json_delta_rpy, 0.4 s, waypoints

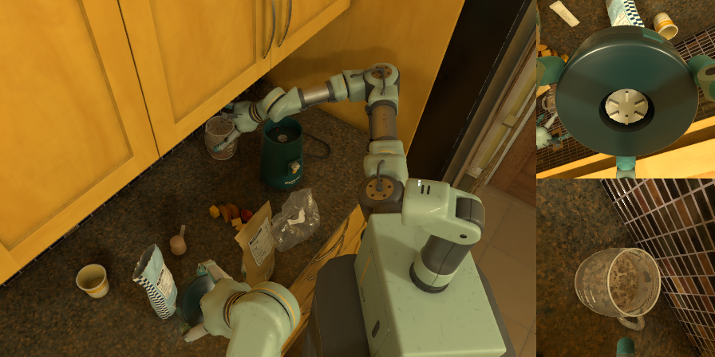R 412 -658 1113, 67 -36 -65, -23 -93 27, 142, tips 0 -82 147, 71 41 147, -71 41 147. L 415 8 1322, 41 -45 -80, 69 73 -6, 97, tips 0 57 146, 48 -28 146, -49 -28 146. Base. Camera 332 348 2105, -4 -62 -78, -100 5 1

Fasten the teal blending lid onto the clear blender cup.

{"right": {"position": {"x": 10.8, "y": -77.8, "z": -51.5}, "rotation": {"roll": -1.5, "pitch": 1.9, "yaw": -17.1}, "thumb": {"thumb_x": 0.0, "thumb_y": -0.4, "thumb_z": -0.1}, "index": {"index_x": 0.4, "index_y": -0.6, "index_z": 0.2}, "middle": {"middle_x": -0.4, "middle_y": -0.3, "middle_z": 0.1}}, "left": {"position": {"x": 14.1, "y": -18.8, "z": -42.7}, "rotation": {"roll": 9.8, "pitch": 7.3, "yaw": 31.1}, "grip": 0.58, "thumb": {"thumb_x": 0.0, "thumb_y": -28.9, "thumb_z": -3.9}, "index": {"index_x": -37.9, "index_y": 20.4, "index_z": -10.0}, "middle": {"middle_x": 38.3, "middle_y": 22.4, "middle_z": -10.0}}}
